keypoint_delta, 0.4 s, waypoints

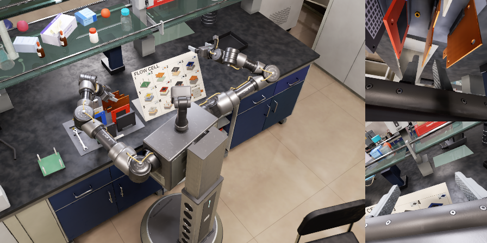R 140 1342 1754, -54 29 79, 84 18 51, 110. L -352 1559 1520, 51 79 34, -55 0 83, 29. Base. Camera 1710, 3 76 65, 100 -3 0

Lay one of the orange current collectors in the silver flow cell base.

R500500500 L520530514500500500500500499 B500500500
